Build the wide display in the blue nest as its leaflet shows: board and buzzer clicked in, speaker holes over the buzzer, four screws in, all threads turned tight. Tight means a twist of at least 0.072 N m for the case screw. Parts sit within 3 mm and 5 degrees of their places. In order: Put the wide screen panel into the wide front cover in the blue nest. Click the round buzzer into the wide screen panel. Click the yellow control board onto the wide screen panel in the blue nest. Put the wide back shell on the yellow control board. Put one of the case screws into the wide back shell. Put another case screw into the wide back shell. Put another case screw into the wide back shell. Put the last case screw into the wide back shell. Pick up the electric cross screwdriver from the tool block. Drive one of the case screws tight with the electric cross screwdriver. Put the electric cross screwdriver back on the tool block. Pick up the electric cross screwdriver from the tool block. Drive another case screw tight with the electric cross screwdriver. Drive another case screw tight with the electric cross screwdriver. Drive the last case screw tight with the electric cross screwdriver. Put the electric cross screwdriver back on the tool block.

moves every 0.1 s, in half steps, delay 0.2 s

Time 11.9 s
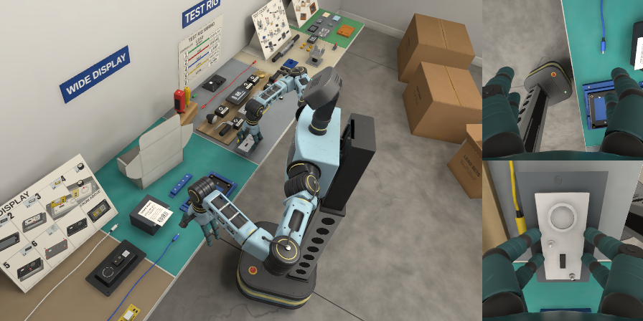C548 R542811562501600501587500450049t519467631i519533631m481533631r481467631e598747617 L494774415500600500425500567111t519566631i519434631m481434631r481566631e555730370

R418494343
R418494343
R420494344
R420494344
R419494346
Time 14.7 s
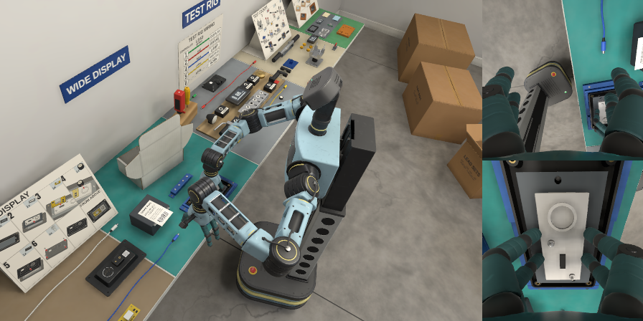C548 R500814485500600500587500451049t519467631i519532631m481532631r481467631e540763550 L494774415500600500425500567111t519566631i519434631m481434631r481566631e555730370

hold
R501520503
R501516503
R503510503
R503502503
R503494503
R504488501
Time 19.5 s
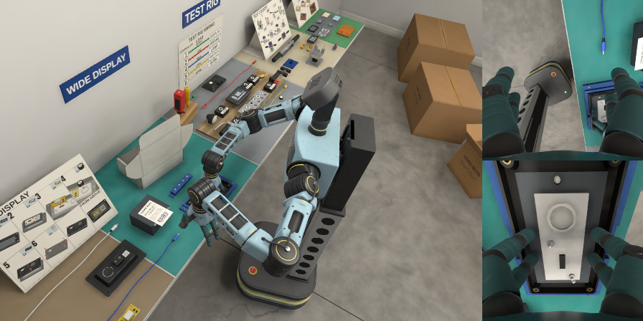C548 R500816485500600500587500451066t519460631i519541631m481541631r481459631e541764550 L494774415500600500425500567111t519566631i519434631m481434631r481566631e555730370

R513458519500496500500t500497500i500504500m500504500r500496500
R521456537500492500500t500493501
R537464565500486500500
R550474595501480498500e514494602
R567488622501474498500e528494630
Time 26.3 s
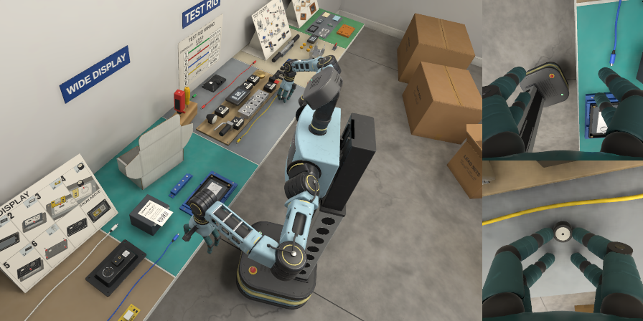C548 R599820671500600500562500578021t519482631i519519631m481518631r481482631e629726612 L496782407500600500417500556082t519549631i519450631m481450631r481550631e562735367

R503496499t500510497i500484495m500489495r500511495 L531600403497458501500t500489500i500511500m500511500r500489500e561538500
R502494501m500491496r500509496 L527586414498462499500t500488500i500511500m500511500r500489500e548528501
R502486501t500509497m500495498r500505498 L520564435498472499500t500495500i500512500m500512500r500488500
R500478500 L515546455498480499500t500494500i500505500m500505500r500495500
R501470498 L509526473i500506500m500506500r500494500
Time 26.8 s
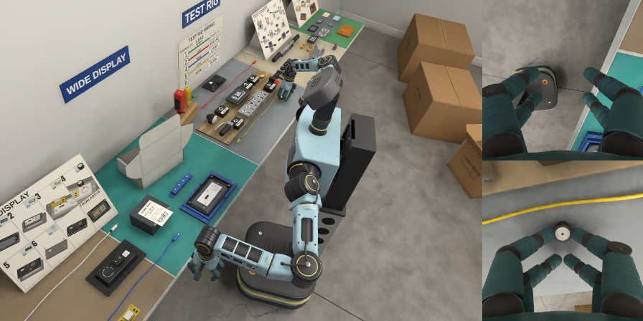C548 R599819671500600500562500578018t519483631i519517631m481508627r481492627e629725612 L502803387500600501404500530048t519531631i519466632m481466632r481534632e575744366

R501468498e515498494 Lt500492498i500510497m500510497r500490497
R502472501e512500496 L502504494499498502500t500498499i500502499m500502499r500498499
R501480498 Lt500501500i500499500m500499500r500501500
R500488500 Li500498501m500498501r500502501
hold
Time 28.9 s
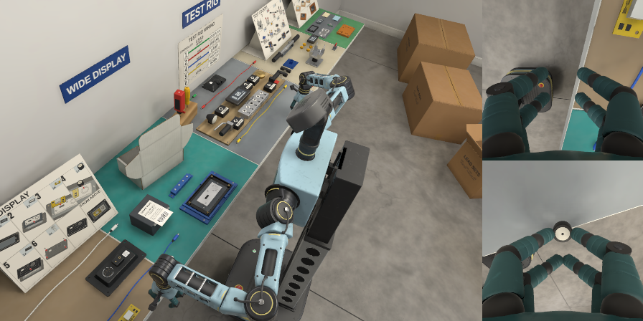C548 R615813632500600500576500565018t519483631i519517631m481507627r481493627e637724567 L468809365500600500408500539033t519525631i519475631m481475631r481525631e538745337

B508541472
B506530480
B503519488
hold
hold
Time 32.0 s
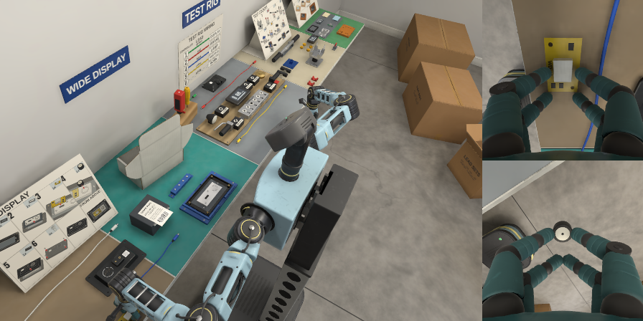C548 R621813605500600500583500556018t519483631i519517631m481507627r481493627e635724538 L442820359500600500413500549026t519522631i519480631m481480631r481521631e504740323

Lt500498499i500503499m500503499r500497499
Lt500494498i500509497m500508497r500492497
Lt500491496i500515493m500513494r500487494
Li500515494m500512495r500488495
Lt500489496i500516493m500509496r500491496
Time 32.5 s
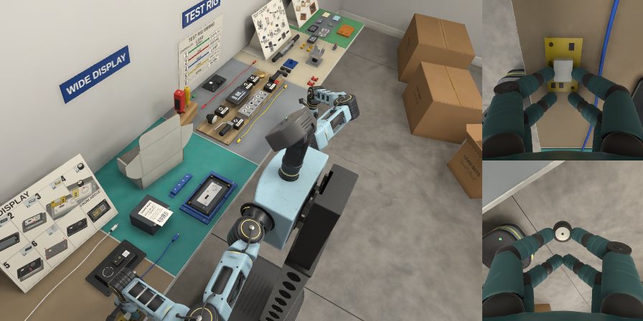C548 R621813606500600500583500556018t519483631i519517631m481507627r481493627e635724538 L442820359500600500413500549018t519518631i519483631m481486630r481514630e504740323

Li500516494m500506498r500494498
Lr500495498
hold
hold
hold
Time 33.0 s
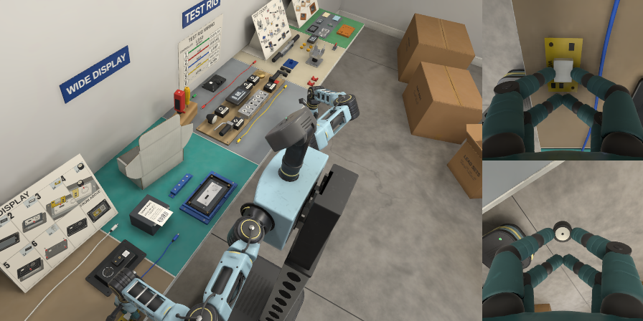C548 R621813606500600500583500556018t519483631i519517631m481507627r481493627e635724538 L442820359500600500413500549016t519517630i519484631m481494627r481506627e504740323

hold
L501496498
L501492498
L502482501
L504474506
L512468521
L519468542
L535472573
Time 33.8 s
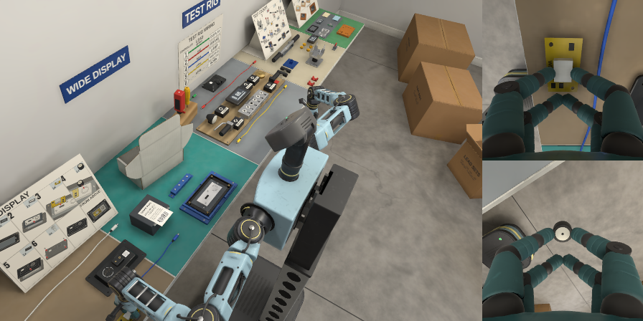C548 R621813605500600500583500556018t519483631i519517631m481507627r481493627e635724538 L442818359500600500413500549016t519517630i519484631m481494627r481506627e505740322

L548478603
L560484628
L568488643
L573490653
L574492656
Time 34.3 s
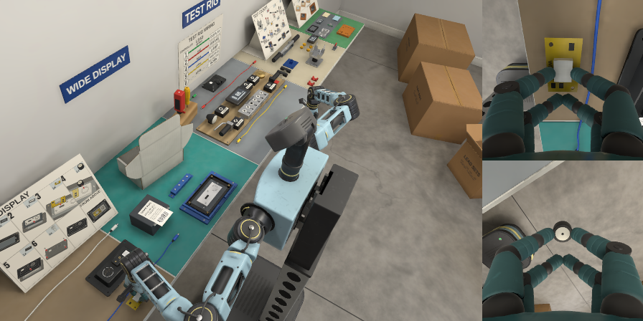C548 R621813605500600500583500556018t519483631i519517631m481507627r481493627e635724538 L449812374499600500413500549016t519517630i519484631m481494627r481506627e502738323

L576492656e390474575
Re497496503 L576492656e383466598
L576492656e381460620
L576492656
L576492656
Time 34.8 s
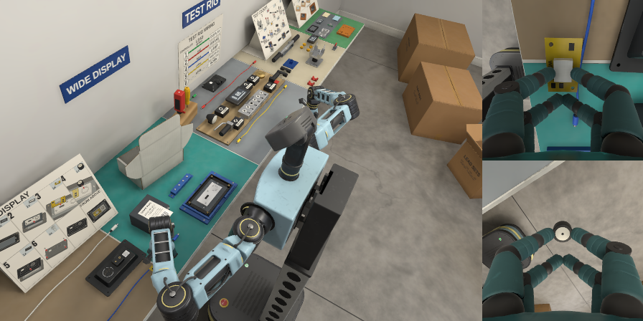C548 R621813606500600500583500556018t519483631i519517631m481507627r481493627e635724538 L463810406499600499413500549016t519517630i519484631m481494627r481506627e483734336

L576492656
L578492657e439488676
L578492657e459494678
L578490657e480498683
L578490657e498504675
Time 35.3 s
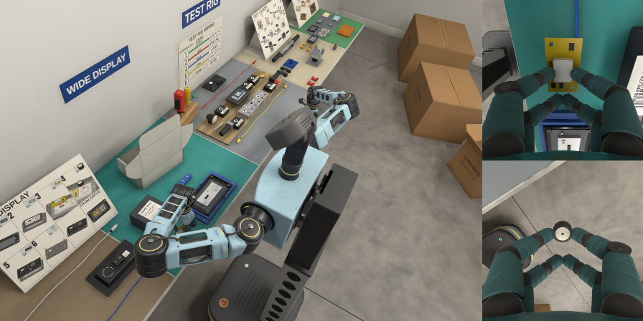C548 R621813606500600500583500556018t519483631i519517631m481507627r481493627e635723538 L478809438499600499413500549016t519517630i519484631m481494627r481506627e463729368

L577492655e516508670
L572494649
L564498629
L553502605
L535504571
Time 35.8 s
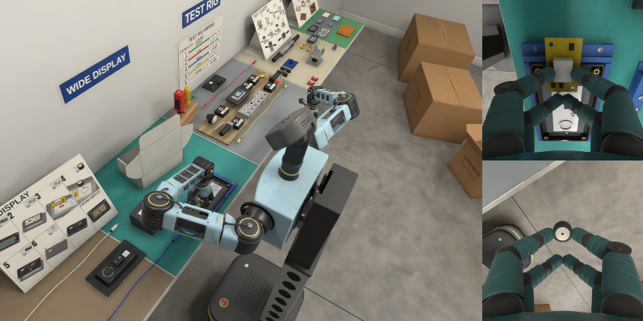C548 R621813606500600500583500556018t519483631i519517631m481507627r481493627e635723538 L493807469500600499413500549016t519517630i519484631m481494627r481506627e463729403

L521506543
hold
hold
hold
hold
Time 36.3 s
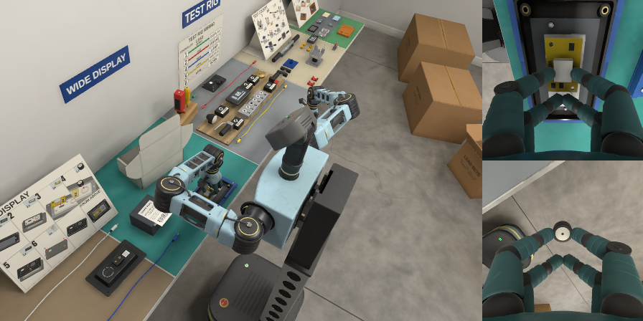C548 R621813606500600500583500556018t519483631i519517631m481507627r481493627e635723538 L500808484500600499413500550016t519517630i519484631m481494627r481506627e468732418

L501502498
L499504497501498498500
L497510497
L497512497
L497516497
L499518497499500497500
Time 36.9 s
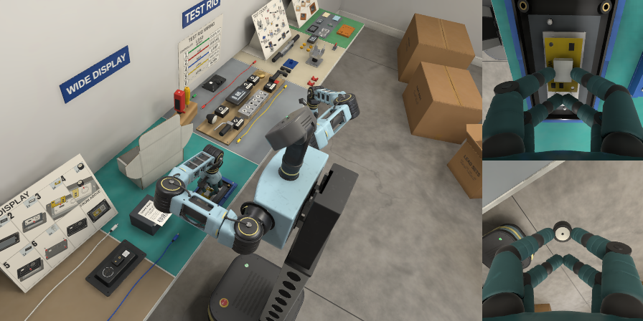C548 R621813606500600500583500556018t519483631i519517631m481507627r481493627e635723538 L500809485501600500413500549016t519517630i519484631m481494627r481506627e468733418

L501518498
L501516498
L501514498
L501514496t500491497i500517493
L501516496
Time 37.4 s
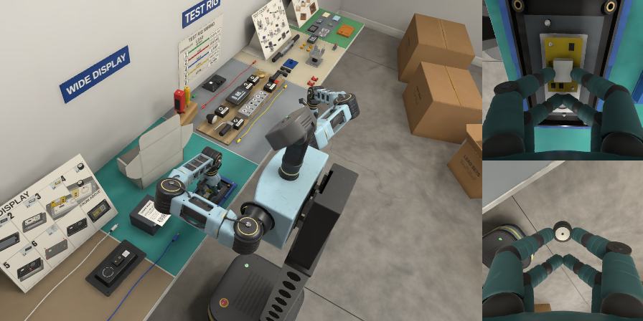C548 R621813606500600500583500556018t519483631i519517631m481507627r481493627e635723538 L500812485502600499413502549016t519516630i519484631m481494627r481506627e468735418

hold
hold
hold
Rt500508498i500485494
L501510498
L501506498
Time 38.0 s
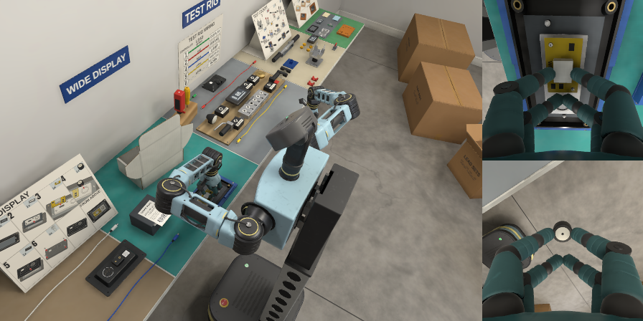C548 R621813606500600500583500556018t519483631i519517631m481507627r481493627e635723538 L500813485501600499413501549016t519516630i519484630m481494627r481506627e469735419

L501502498
L501498498
L501496498
L501494498
L501494496502500501500
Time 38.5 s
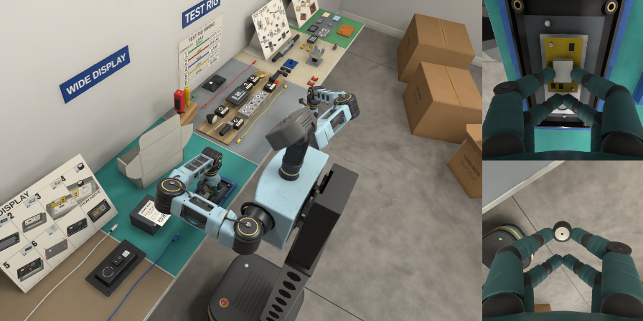C548 R621813606500600500583500556018t519483631i519517631m481507627r481493627e635723538 L500813485502600499413502549016t519517630i519484630m481494627r481506627e469735419

L501494496
Lt500489497i500516495
hold
hold
hold
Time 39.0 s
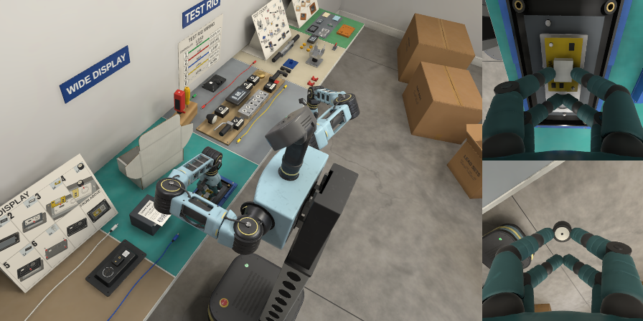C548 R621813606500600500583500556018t519483631i519517631m481507627r481493627e635723538 L500812485501600500413501549016t519517631i519484631m481494627r481506627e468734418

hold
Lt500490496i500517493
hold
L501500498
L501502498
L501504498
hold
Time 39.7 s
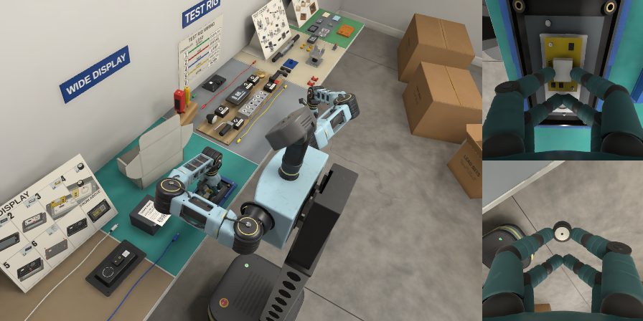C548 R621813606500600500583500556018t519483631i519517631m481507627r481493627e635723538 L500812485501600500413501549016t519516631i519484631m481494627r481506627e468734418

L501504498
hold
hold
Rt500510497i500486495
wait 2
R489498488500496500500 Lt500495498i500509497m500503499r500497499
R477496475500492500500 L501500498t500501500i500501500m500499500r500499500
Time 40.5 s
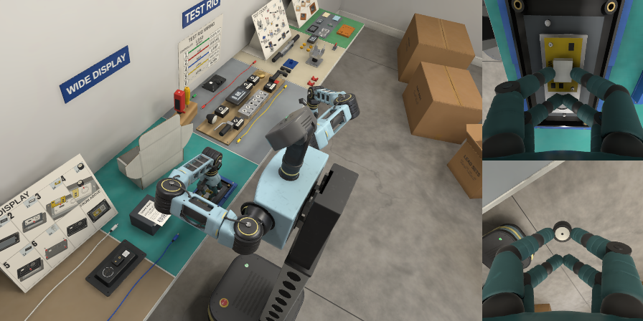C548 R621813606500600500583500556018t519483631i519517631m481507627r481493627e635723538 L500813485501600499413501549016t519516630i519484631m481494627r481506627e469735418

R457496454500484500500 Lt500502500i500498500m500498500r500502500
R436496434500474500500e518482477 L501498498t500504500i500496500m500496500r500504500
R416494412500466500500 Lt500510500i500490499m500486501r500514501
R398494396500460500500 L501496496t500511501i500487500m500483503r500517503
R387494384499456502500 L501494496t500507501i500491500m500484503r500516503
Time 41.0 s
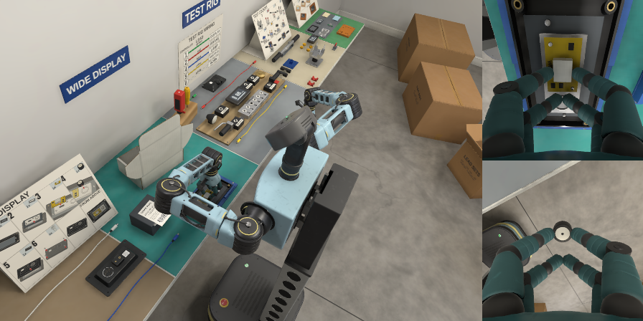C548 R615813600500600500579499562018t519483631i519517631m481507627r481493627e637721535 L500813485501600499413501549021t519519630i519481631m481492628r481508628e469735418

R380492379499454502500 L499488496i500496500m500490502
R381494378497454501500e499492497 L499478496m500494501r500506501
R381494378497454501500e493502508 L496466492
R380494379497454501500e487512519 L485448482
R381494378497452501500e476518532 L470436464i500501500
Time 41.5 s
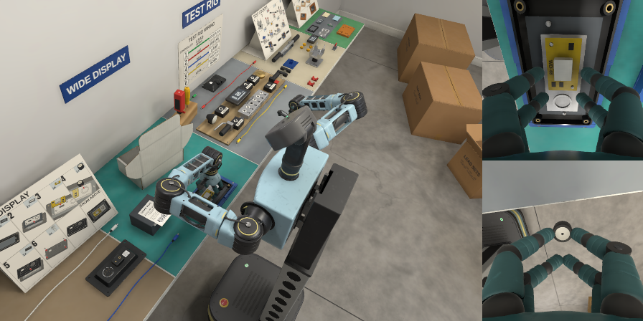C548 R593812578501600501557499582018t519483631i519517631m481507627r481493627e639715531 L500811484501600500413501549042t519529632i519470631m481473631r481527631e468734418

R379494377497452501500e468528544 L446432440m500499500r500501500
R379492377499452502500e454540554 L426438418500502500500
R378492379499454502500e440556564 L406456397
R381494378499454502500 L395472385
R380494379499454502500 L388486376498502499500
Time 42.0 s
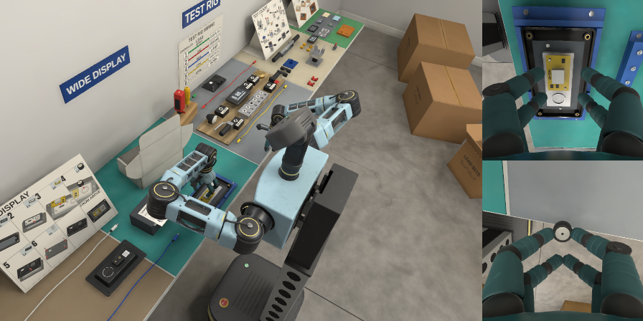C548 R569811554501600501527499596018t519483631i519517631m481507627r481493627e634719538 L492799477501600500413501549042t519529632i519471631m481471631r481529631e464727407

R382494380499454502500 L383494370497504501500
R382494380499454502500 L382498367
R382494380499454502500 L380500367e522504366
R381492378500454500500 L380500367497502501500e531502377
R380492379500454500500e320592509 L380502367
